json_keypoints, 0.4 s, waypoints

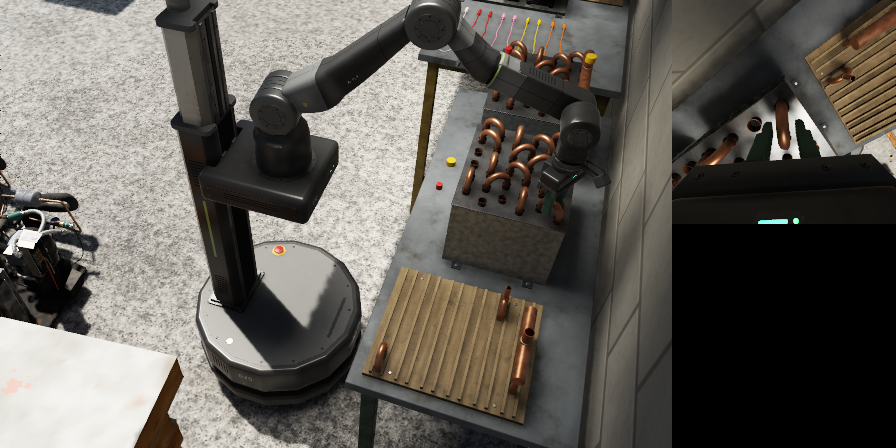R 728 -11 228, 0 0 -100, -51 -86 0, 30. Base. Camera 602 -1128 1254, -23 64 -73, 94 33 0
{"arm": {"points": [728.1, -11.0, 347.6, 740.3, 10.2, 227.5, 715.0, -32.5, 227.6]}, "base": [0.0, 0.0, 0.000]}

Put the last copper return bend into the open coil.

{"arm": {"points": [728.2, -11.1, 356.5, 740.5, 10.0, 236.4, 715.1, -32.7, 236.6]}, "base": [-0.2, -0.1, 0.000]}
